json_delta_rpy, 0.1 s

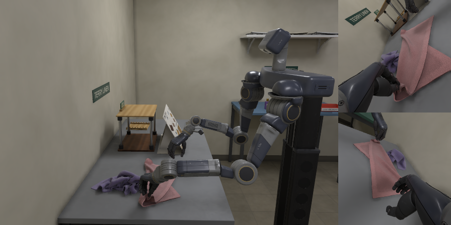R 501 -207 881, 9 2 -100, 84 54 9, 47, tips 15 15 124, 21 78 125, 4 77 125, -12 78 121, -28 80 109. L 640 161 853, 25 -6 -97, -47 86 -18, 0, tips 14 -42 125, 21 -48 125, 4 -54 126, -13 -47 121, -27 -49 109. Base. Camera 532 1223 1508, 1 -97 -24, -100 -1 0

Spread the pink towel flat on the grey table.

{"right": {"position": {"x": -9.1, "y": 3.0, "z": -0.8}, "rotation": {"roll": 0.0, "pitch": 0.9, "yaw": -1.5}}, "left": {"position": {"x": -0.6, "y": -2.2, "z": -0.3}}}
